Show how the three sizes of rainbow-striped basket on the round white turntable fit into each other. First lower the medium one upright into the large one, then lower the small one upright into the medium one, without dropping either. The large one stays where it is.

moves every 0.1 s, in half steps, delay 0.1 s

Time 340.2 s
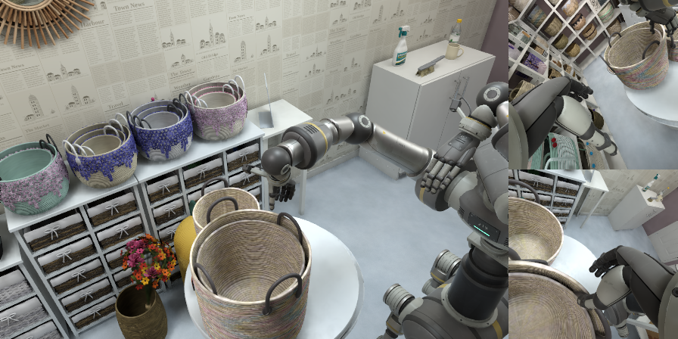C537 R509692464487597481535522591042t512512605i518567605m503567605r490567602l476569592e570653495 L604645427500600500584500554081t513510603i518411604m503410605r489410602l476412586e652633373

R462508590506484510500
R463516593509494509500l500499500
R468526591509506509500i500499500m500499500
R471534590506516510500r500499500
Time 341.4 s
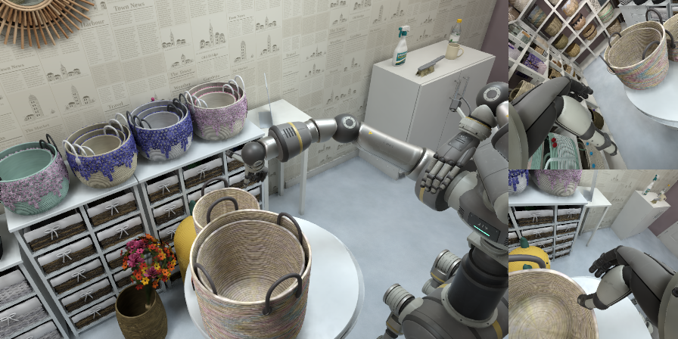C537 R489717514471596497543515589040t513513605i518566605m503566605r490566602l476568592e568666517 L604645427500600500584500554081t513510603i518411604m503410605r489410602l476412586e652633372

R495524502
hold
hold
hold
hold
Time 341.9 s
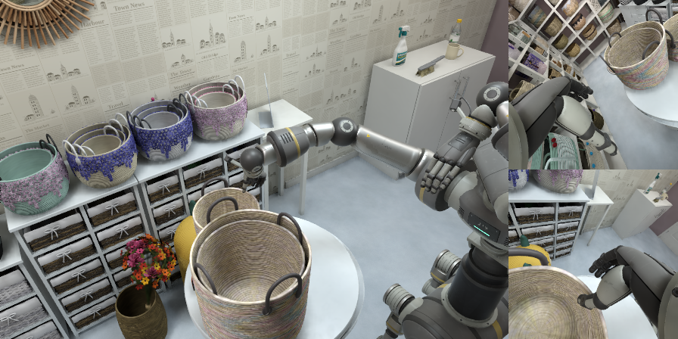C537 R488722515471596497542515589040t513513605i518566605m503566605r490566602l476568592e566669516 L604645427500600500584500554081t513510603i518411604m503410605r489410602l476412586e652633373

hold
R499516502t500502500i500497500m500497500r500497500l500497500
R500536504t500508499i500496500m500498500r500494500l500494500
R499552506t500501500i500499500m500499500r500499500l500499500
R497558505t500503500i500497500m500497500r500498500l501498500
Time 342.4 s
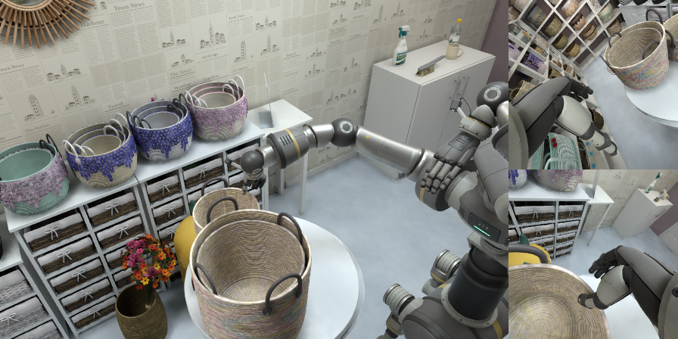C537 R488725515471596497542515589035t513516605i518564605m503564605r490563602l476565592e566670517 L604645427500600500584500554081t513510603i518411604m503410605r489410602l476412586e652633373

R499552502t500503500i500495500m500496500r500496500l501496500
R500540500m500496500
R500520500i500499500m500499500l500497500
Rt501514497i500494499m500497500
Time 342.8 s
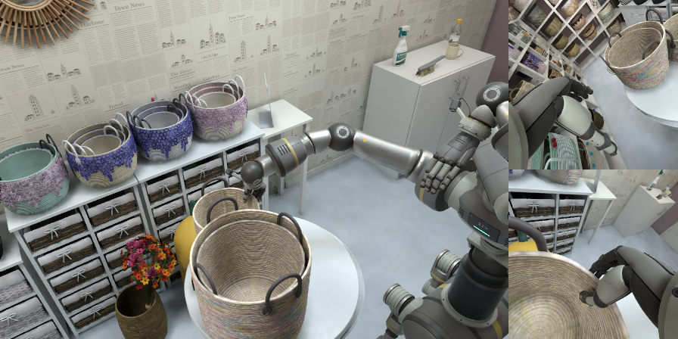C537 R488736516471596497542515589027t513519604i518559605m503560605r490559602l477561592e565674517 L604645427500600500584500554081t513510603i518411604m503410605r489410602l476412586e652633372

R500500500t500501500i500499500m500498500
Rt501508498i500495499m500497499
Rt499496501i500500501m500499500r500499500l500499500
Rt500500501i500497500m500496500r500496500l500495500
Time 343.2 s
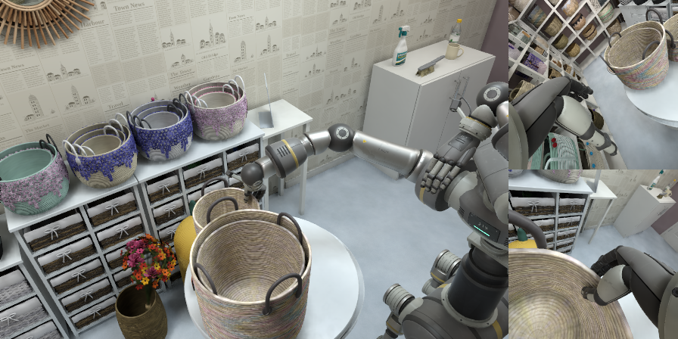C537 R488737516471596497542515589016t513527603i518555605m503557604r490558602l477560592e565675517 L604645427500600500584500554081t513510603i518411604m503410605r489410602l476412586e652633373

Rt499500502i500497501m500497501
Rt500502501i500495500m500496501r500496500l500495500
Rt500504500i500495500m500496500r500496500l500495500
Rt500506500i500494500m500495500r500496500l500495500
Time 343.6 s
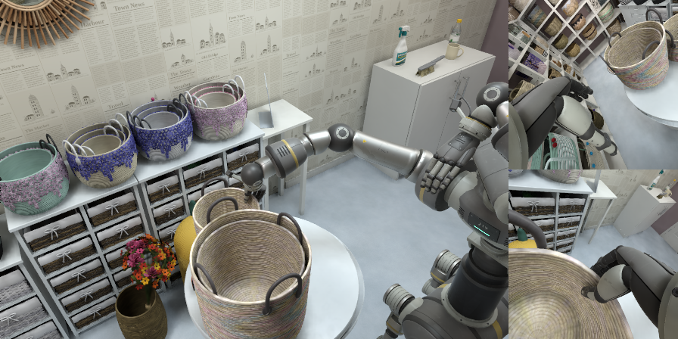C537 R488737516471596497542515589013t513527605i518551606m503554606r490554602l477554592e565675517 L604645427500600500584500554081t513510603i518411604m503410605r489410602l476412586e652633372

Ri500494500m500494500r500496500l500495500
Rt500505500i500499500m500495500r500496500l500494500
Rt500501499i500500499m500494500r500496500l500494500
Rm500494500r500496500
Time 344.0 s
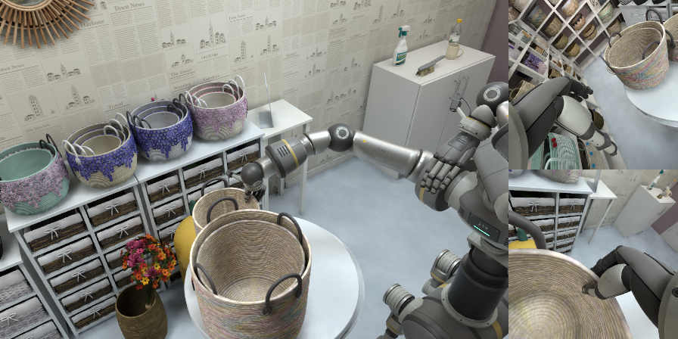C537 R488737516471596497542515589005t513530605i518548606m503547605r490549602l476547592e565675517 L604645427500600500584500554081t513510603i518411604m503410605r489410602l476412586e652633372

Rt500510497i500493498m500499499r500494500l500496500
Rt502524491i499486496m500497497r500494500
Rt504534483i499482492m500494495r500495500
Ri498481491m501492495
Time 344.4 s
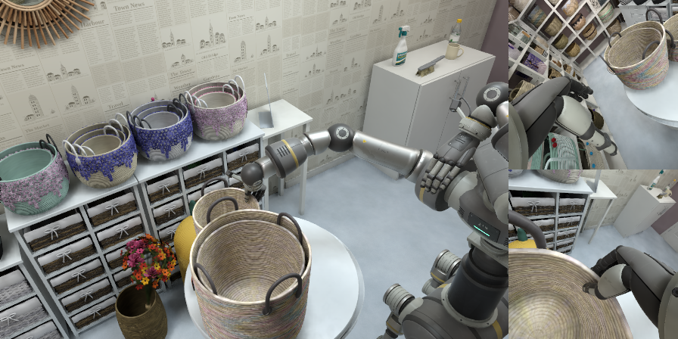C537 R488737516471596497542515589002t513532605i518548606m503545605r489542602l476543592e565675517 L604645427500600500584500554081t513510603i518411604m503410605r489410602l476412586e652633372

Ri500480491
Rm501492496
R499498502t503532482i498479490
R500488504497500501500
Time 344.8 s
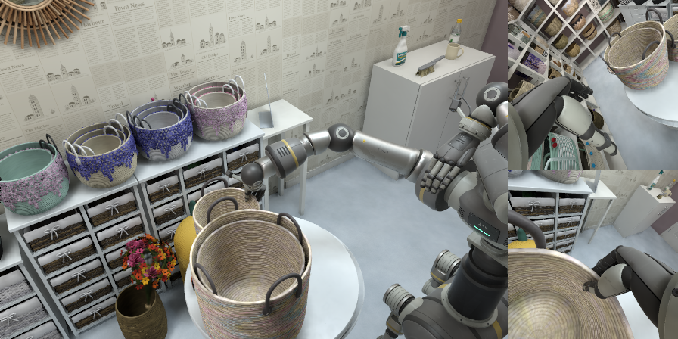C537 R488737516471596497542515589001t514533605i517548606m504545605r489541602l476542592e565675517 L604645427500600500584500554081t513510603i518411604m503410605r489410602l476412586e652633372

R502478510495500502500r501495498
R505468513494498504500t503533481
R507466514494496504500t504535480i498478489m500491495
R509464513496496503500m500490495r501496498
